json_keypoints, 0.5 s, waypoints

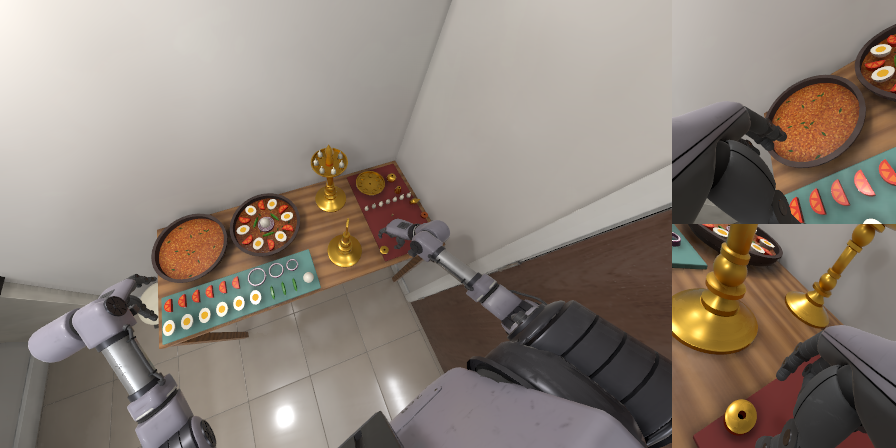R 356 -400 887, -1 10 -99, 98 20 1, 38, tips 15 10 124, 24 83 126, 5 43 74, -11 40 66, -27 37 59. L 583 361 1063, -7 -3 -100, -99 11 7, 96, tips 15 12 123, 26 -105 124, 5 -106 125, -16 -106 122, -40 -102 103. Base. Camera 210 -35 1744, 35 -24 -90, -57 -82 0
{"right": {"points": [357.8, -411.8, 1006.9, 327.9, -405.6, 887.2, 385.0, -394.1, 887.7], "thumb": [15.2, 9.8, 124.0], "index": [23.7, 82.9, 125.7], "middle": [5.0, 43.3, 74.2], "ring": [-11.3, 40.4, 65.8], "little": [-27.0, 37.5, 59.3]}, "left": {"points": [591.7, 364.8, 1182.6, 525.9, 367.6, 1066.8, 640.8, 354.3, 1059.2], "thumb": [15.0, 12.0, 123.1], "index": [25.9, -105.4, 124.4], "middle": [5.0, -106.2, 125.3], "ring": [-16.1, -106.3, 121.7], "little": [-39.7, -102.0, 103.2]}, "base": [0.0, 0.0, 0.000]}

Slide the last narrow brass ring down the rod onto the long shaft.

{"right": {"points": [353.2, -413.5, 1003.1, 323.7, -408.7, 883.3, 381.1, -397.3, 883.9], "thumb": [15.3, 9.8, 124.0], "index": [23.6, 83.1, 125.7], "middle": [5.0, 43.5, 73.9], "ring": [-11.4, 40.4, 66.0], "little": [-27.4, 37.3, 58.9]}, "left": {"points": [592.1, 364.9, 1182.9, 526.3, 367.7, 1067.0, 641.3, 354.5, 1059.4], "thumb": [15.0, 11.9, 123.1]}}
